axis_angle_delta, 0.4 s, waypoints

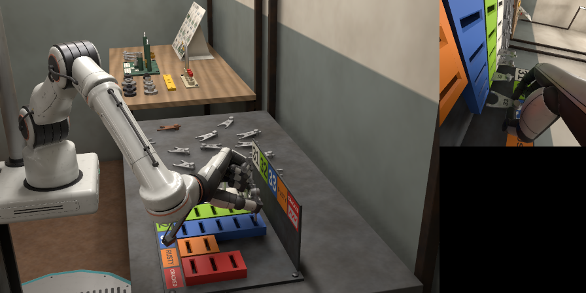R 578 -429 100, 91 5 -41, 2 98 18, 7, tips 25 46 154, 26 84 157, 9 64 89, -14 61 79, -31 60 72. Base. Camera 290 -1461 665, 17 91 -38, 98 -20 -2

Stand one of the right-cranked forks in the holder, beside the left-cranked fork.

position: 0.0 0.1 -0.7; rotation: -0.73 -0.29 0.61 0.8; gripper: 0.0; thumb: 0.1 1.2 -0.5; index: 0.2 -1.1 -0.5; middle: 0.0 0.0 0.0; ring: -0.1 0.0 -0.1; little: 0.1 0.0 0.0
base: 0.0 0.0 0.0
